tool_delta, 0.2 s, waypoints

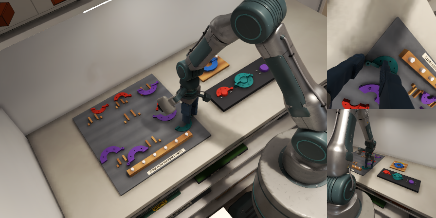R -19 1043 754, -10 98 -18, -52 -20 -83, 40. Base. Camera 1074, -9 78 61, 99 11 0

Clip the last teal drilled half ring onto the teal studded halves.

R500498505500500500496 B500500500
